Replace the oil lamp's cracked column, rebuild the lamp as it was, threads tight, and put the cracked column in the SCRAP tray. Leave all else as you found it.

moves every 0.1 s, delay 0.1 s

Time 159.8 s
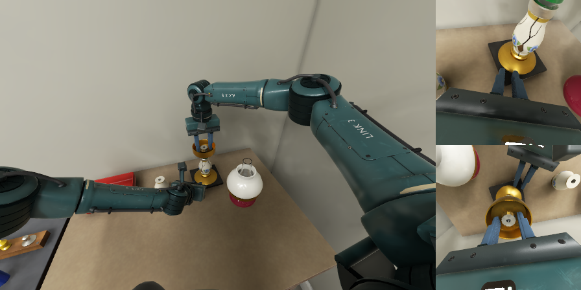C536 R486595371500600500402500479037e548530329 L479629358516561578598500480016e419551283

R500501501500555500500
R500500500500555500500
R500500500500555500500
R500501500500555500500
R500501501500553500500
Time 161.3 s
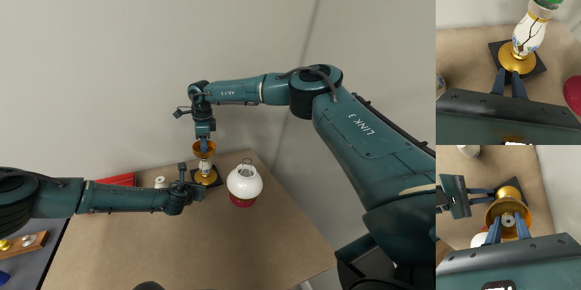C536 R486595371500600500492500600027e547526329 L479629358516561578598500480016e419551283

R500501501500497500500
R500501501500480500500
R500501501500460500500e500501500
R500501501500449500500
R500501501500446500500
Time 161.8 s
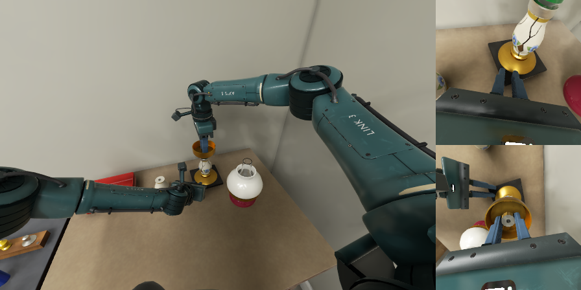C536 R486595371500600500462500593026e547526329 L479629358516561578598500480016e419551283

R500501501500445500500
R500501501500445500500
R500501501499445500500
R500501501500445500500
R500501501500445500500
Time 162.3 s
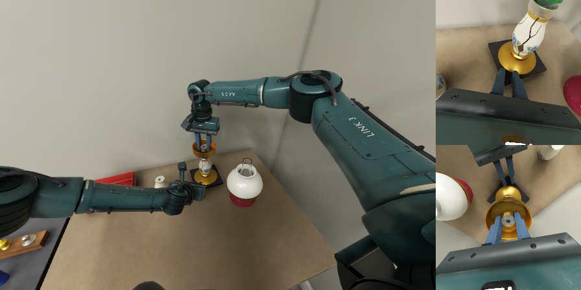C536 R486594371500600500401500515026e547529329 L479629358516561578598500480016e419551283

R500501501500445500500
R500501501500445500500
R500501501500445499500e499501500
R500501501500444500500
R500501501500444500500
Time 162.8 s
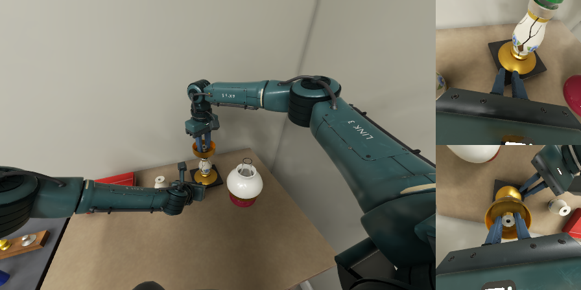C536 R486595371500600500437500422026e548531330 L479629358516561578598500480016e419551283

R500501501500445500500
R500501501500445500500
R500501501500445500500
R500501502500445500500
R500501502500445500500
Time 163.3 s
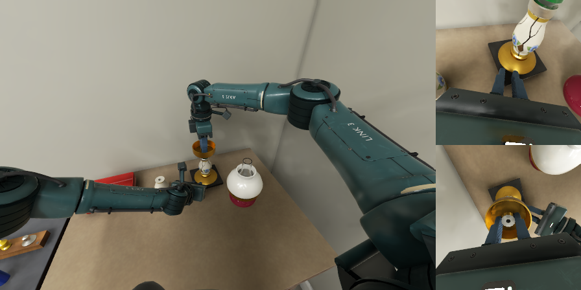C536 R486595371500600500536500407026e549533330 L479629358516561578598500480016e419551283

R500501502500445500500e499499500
R500501502500445500500
R500501502500445500500
R500501502500445499500
R500501502500445499500
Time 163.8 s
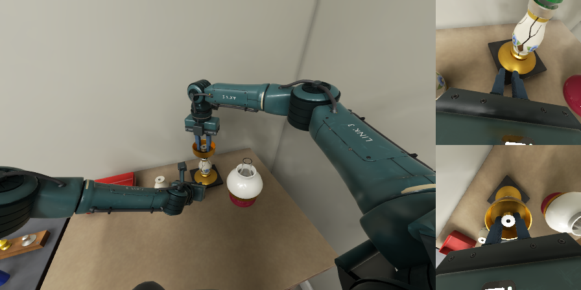C536 R486594371500600500599500483026e549534330 L479629358516561578598500480016e419551284

R500501501500447500500
R500501501500452500510
R500501501500470500500
R499501501
hold
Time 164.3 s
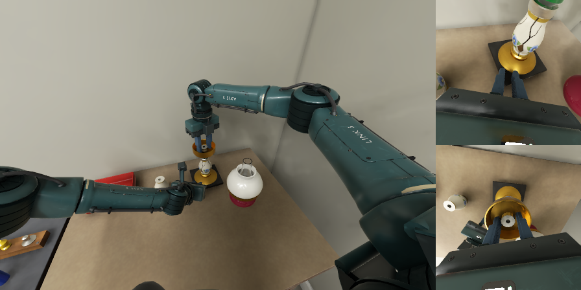C536 R486594371500600500576500565036e549535330 L479629358516561578598500480016e419551283

R499500500500503500500
R500500500500521500500
R500500501500540500500
R500501501500551500500
R500501500500554500500e498494500
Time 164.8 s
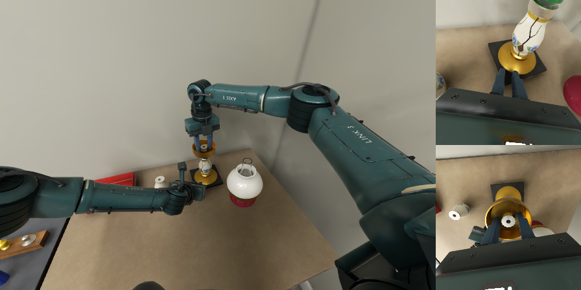C536 R486594371500600500592500539036e549535330 L479629358516561578598500480016e419551283

R500500500500555500500
R499499501500555500500
R499501501500555500500
R500501501500555500500
R501500501500555500500
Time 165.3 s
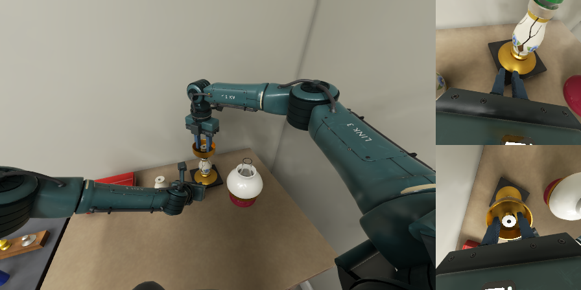C536 R486594371500600500574500433036e548533330 L479629358516561578598500480016e419551283

R500500501500555500500
R500500500500556500500
R500500500500556500500
R500500501501555500500e500494499
R500501501500555500500
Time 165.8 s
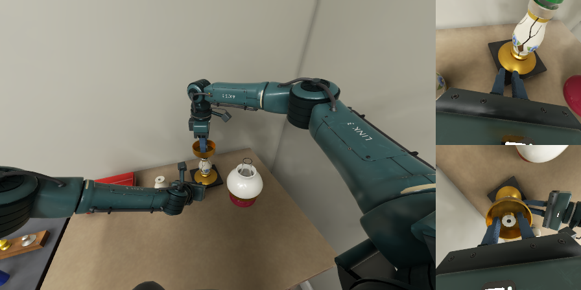C536 R486594372500600500479500402036e548531330 L479629358516561578598500480016e419551283

R500501500500555500500
R500501500500555500500
R500500500500555500500
R500500500500555500500
R500500500500555500500e498493499
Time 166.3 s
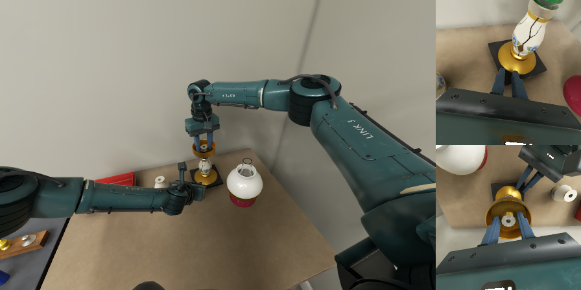C536 R486594371500600500409500459036e548530329 L479629358516561578598500480016e419551283

R500501500500555500500
R500500501500555499500
R500500501500555499500
R500500500500555500500
R500501500500555500500
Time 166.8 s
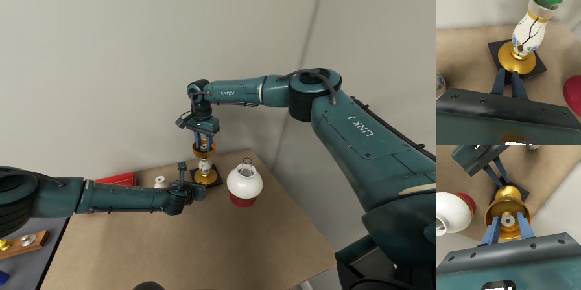C536 R486594371500600500418500558036e547527329 L479629358516561578598500480016e419551283

R500501501500553500500
R500500500501548500500
R500500500500529500500
R500500500500510500500
hold
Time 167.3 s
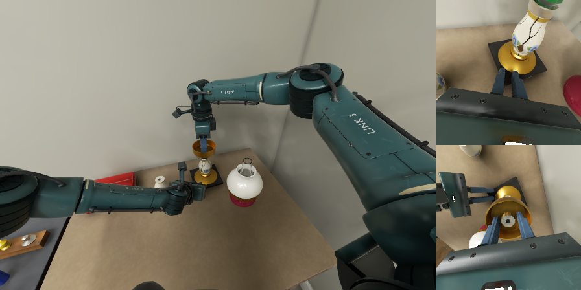C536 R486594371500600500492500600036e546525328 L479629358516561578598500480016e419551283

hold
R500501501500500500479
hold
hold
hold
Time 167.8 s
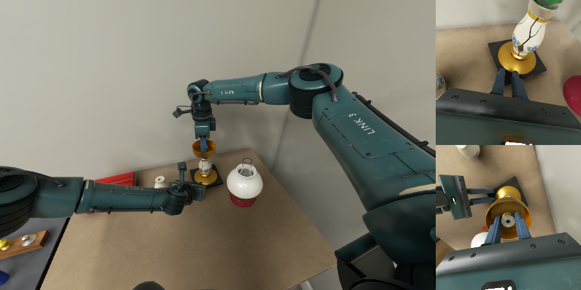C536 R486594371500600500492500600027e546525328 L479629358516561578598500480016e419551283

R500500501500496500500
R500500501500479500500
R500500501500460500500
R500500501499450500500
R500500501499446500500e500501500
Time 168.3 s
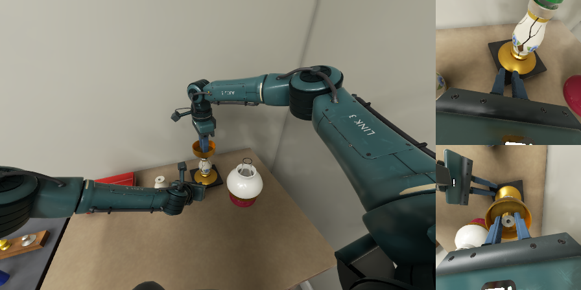C536 R486594371500600500453500588027e547526329 L479629358516561578598500480016e419551283

R500500501500445500500
R500500501500445500500
R500500501500445500500
R500500501500445500500
R500500502500445500500
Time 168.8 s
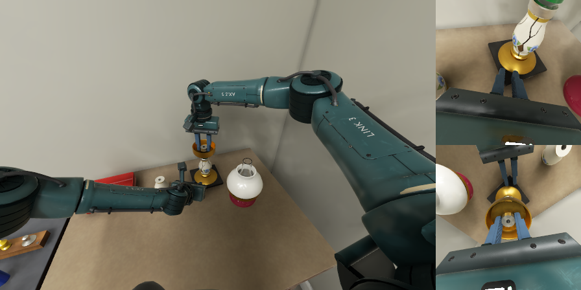C536 R486594371500600500400500505027e548528329 L479629358516561578598500480016e419551283

R500500502500444500500
R500500502500445500500
R500500502500445500500
R500500502500445500500
R500500502500445500500
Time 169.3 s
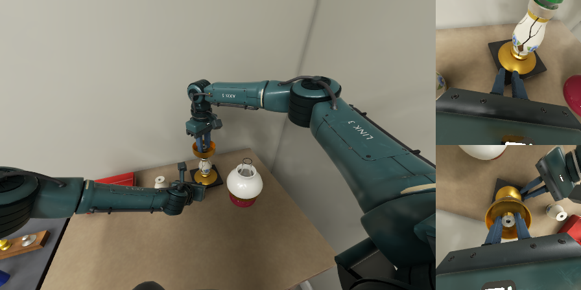C536 R486594371500600500446500416027e548531330 L479629358516561578598500480016e419551283

R500500502500445500500
R500500502500445500500e499499500
R499501501500445500500
R499501501500445500500
R499501501500444500500
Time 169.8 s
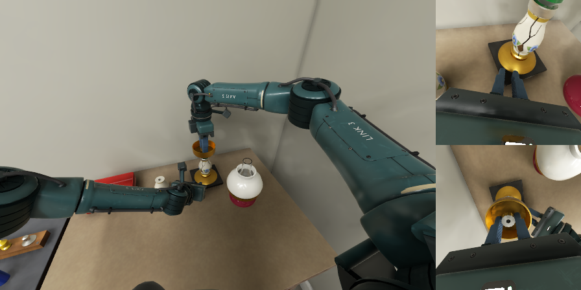C536 R486594371500600500545500411027e548532330 L479629358516561578598500480016e419551283

R499501501500444500500
R500501501500445500500
R499501501500445499500
R499501501500444499500
R499501501500445500500
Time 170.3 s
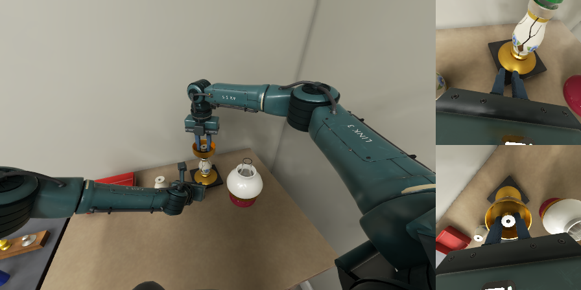C536 R486594371500600500600500494027e549534330 L479629358516561578598500480016e419551283

R500501501499447500500
R500501501500452500510
R499501501500471500500
R499501501500490500500
hold
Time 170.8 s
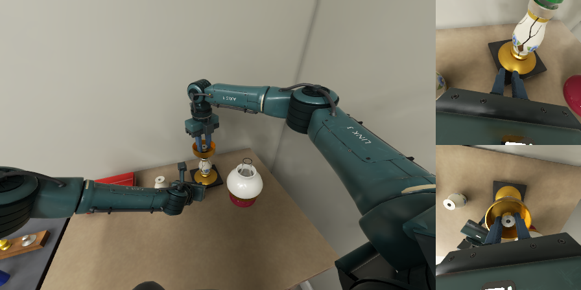C536 R486594371500600500576500565027e549536330 L479629358516561578598500480016e419551283

hold
hold
R500500500500503500500
R500500500500521500500e499495500
R500500500500540500500
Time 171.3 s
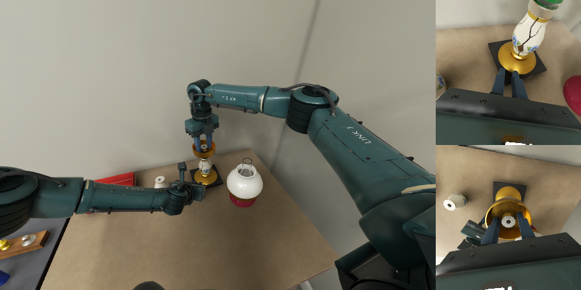C536 R486594371500600500584500554037e549535330 L479629358516561578598500480016e419551283

R500500500500550500500
R500501500500554500500
R500501501500555500500
R499500501500555500500
R500500501500555500500
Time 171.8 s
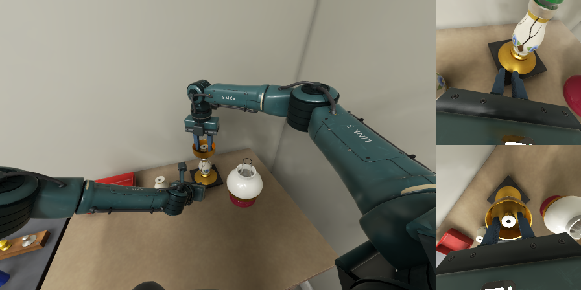C536 R486594371500600500595500469037e549534330 L479629358516561578598500480016e419551283

R500500501500556500500
R500501501500556500500e499494499
R500501500500555500500
R500500500500555500500
R500500501500555500500
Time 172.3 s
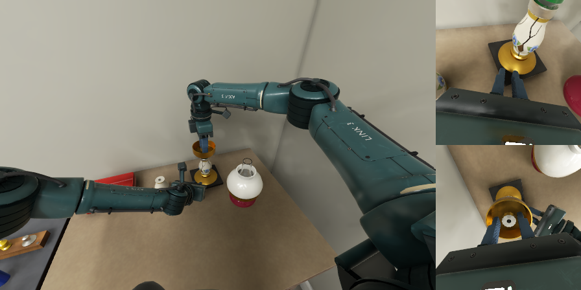C536 R486594371500600500510500401037e548532330 L479629358516561578598500480016e419551283

R500500501500555500500
R500500500500555500500
R500501500501555500500
R500501501501555499500
R501500501500555500500
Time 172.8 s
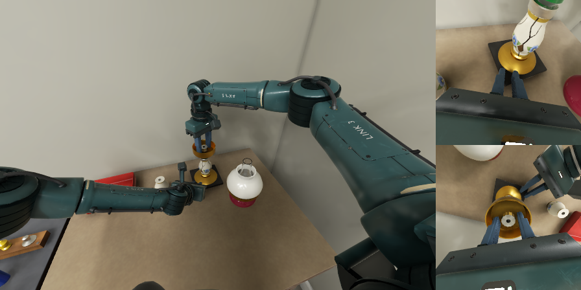C536 R486595371500600500419500441037e548531329 L479629358516561578598500480016e419551283

R500500500500555500500e498494499
R500500500500555500500
R500500500500556500500
R500501500500555500500
R500501500500555500500
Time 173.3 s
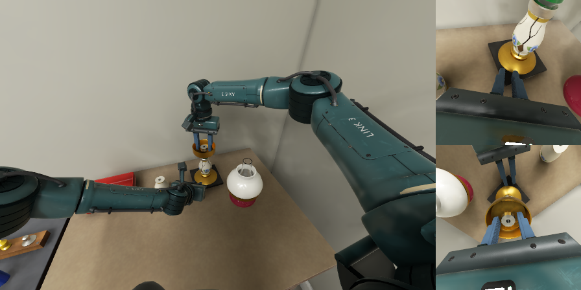C536 R486594371500600500405500531037e547529329 L479629358516561578598500480016e419551283

R500500500500555500500
R500500500500555500500e496492499
R500500500500553500500
R500500501500547500500
R500501501500529500500
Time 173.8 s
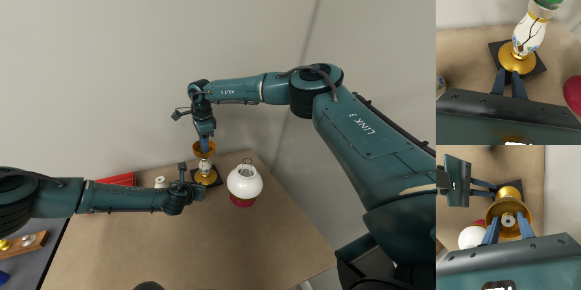C536 R486594371500600500475500597037e547526328 L479629358516561578598500480016e419551283

hold
hold
R500500500500500500500
hold
hold
R500501500500500500479
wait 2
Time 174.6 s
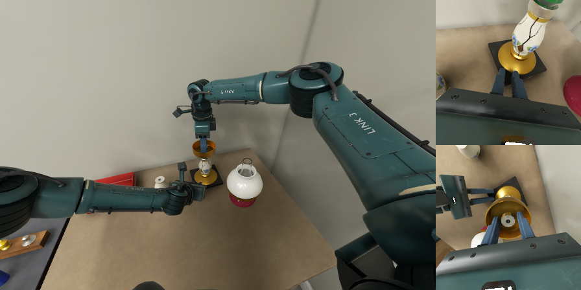C536 R486594371500600500492500600032e546525328 L479629358516561578598500480016e419551283

hold
R500500501500496500500
R500500501500479500500
R500500501500460500500
R500500501500450500500
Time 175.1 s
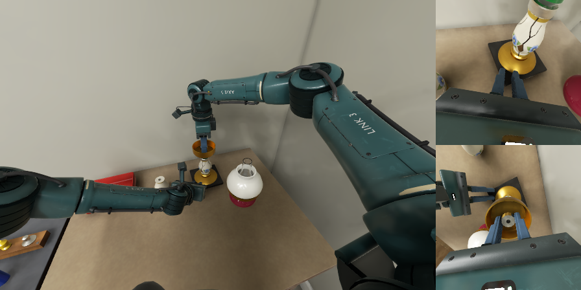C536 R486594371500600500479500598027e547525328 L479629358516561578598500480016e419551283

R500500501500446500500
R500500501500445500500
R500500501500445500500
R500500501500445500500
R500500501500445499500
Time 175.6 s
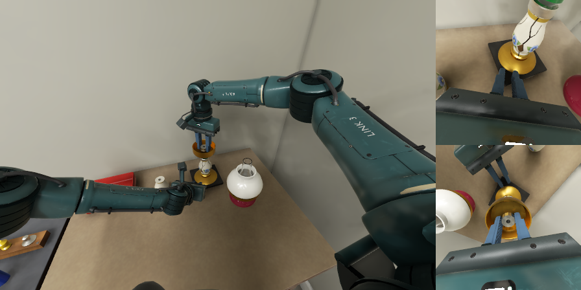C536 R486594371500600500406500535027e548528329 L479629358516561578598500480016e419551283

R500500501500445499500
R500500501499445500500
R500500501499444500500e499501500
R500500501500444500500
R500500501500445500500
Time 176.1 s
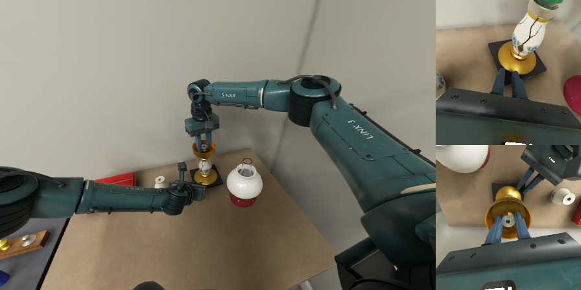C536 R486594371500600500422500437027e548531329 L479629358516561578598500480016e419551283

R499500501500445500500
R499500501500445500500
R499500501500445500500
R499500501500445500500
R499500501500444500500
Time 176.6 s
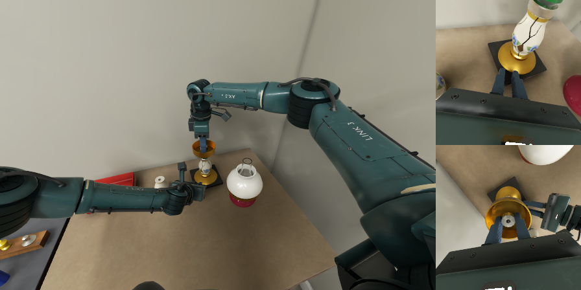C536 R486594371500600500515500401027e548533330 L479629358516561578598500480016e419551283

R499499501499444500500
R499499501499445500500
R499499501500445500500e499498500
R499499501500445500500
R499498501499445500500
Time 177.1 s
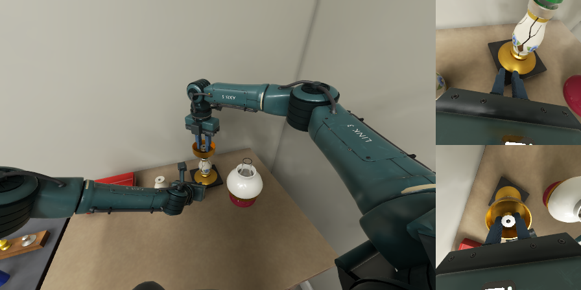C536 R486594371500600500593500464027e548534330 L479629358516561578598500480016e419551283

R500499500499445500500
R500500500500447500500
R500500500500452500500
R499500500500471500500
R500500500500490500500
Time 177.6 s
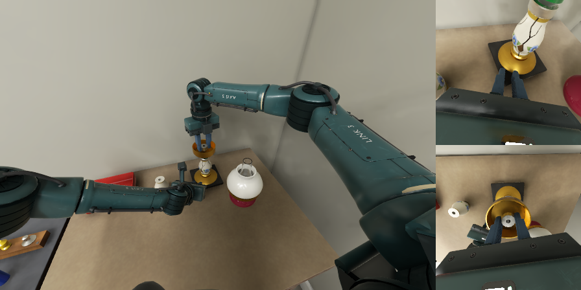C536 R486593371500600500578500562027e549535330 L479629358516561578598500480016e419551283

hold
R500500501
hold
hold
R499490500
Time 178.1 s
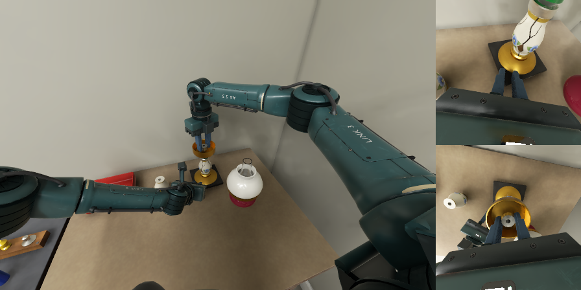C536 R486593371500600500576500565027e549535330 L479629358516561578598500480016e419551283

R497480499
R489479496
R479484492499501500500
R469490488499502500500
R465494486500502500500
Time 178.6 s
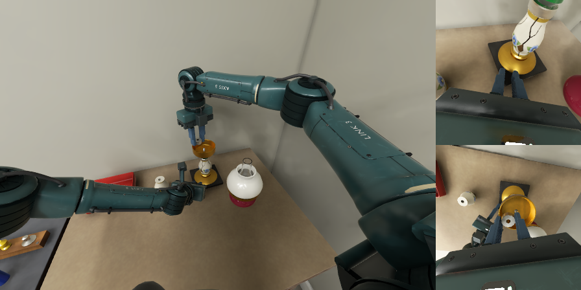C536 R480584369500600500577500564027e545531329 L479629358516561578598500480016e419551283

R474490485501502500500
R488483484500502500500
R504479479500502500500
R515479474500502500500e526483501
R522487467499502500500e536485500
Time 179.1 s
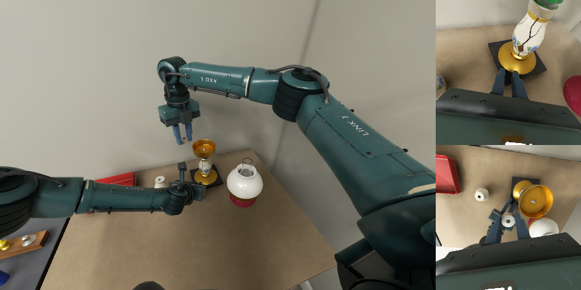C536 R472577358500600501579499561027e539527328 L479629358516561578598500480016e419551283

R526496461499502500500e540493500 L500503499
R529500457499503500500e540497499 L499497496
R529500456499503500500e537497497 L498488492499501500540
R529504456499503500500e535497495 L499472494500503500540
R528509457e531501495 L500462496501506500540
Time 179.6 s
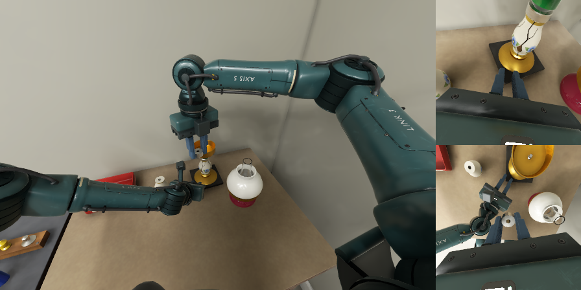C536 R487574336500600501582500557027e560523327 L479626356517562577598500478022e417549283

R527518460499503499500 L501457501501508500540
R524527463499504499500 L502456505501510499540
R520537470500503500500 L503455507502511499540
R514544478500503500500 L503455507502511500540
R510549485499503500500 L502457507501511500540
